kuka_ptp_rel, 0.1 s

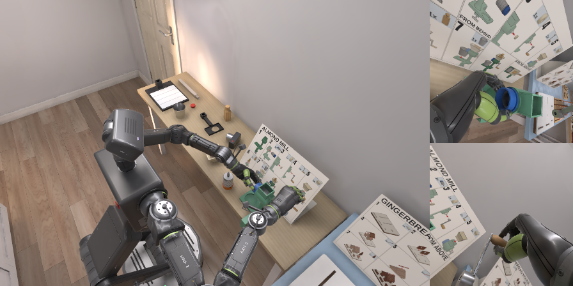R joints 72 98 -73 122 -1 -24 70, 512 -439 298, 79 -24 -56, 61 31 73, 7, tips 16 31 124, 15 61 125, 7 45 63, -10 42 56, -22 42 51. L joints 65 3 -76 82 56 -40 128, 486 -255 146, -17 -97 -18, -76 2 65, 45, tips 15 -15 124, 24 -76 125, 6 -74 125, -10 -43 56, -22 -42 51. Torso joints 357. Base. Camera -35 -654 1166, 38 54 -75, 81 -58 0

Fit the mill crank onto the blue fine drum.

R: PTP_REL {A1 1.90, A2 -0.09, A3 -3.27, A4 0.00, A5 -8.42, A6 -1.05, A7 8.10}
R: GRIP(0.0)
L: GRIP(30.5)
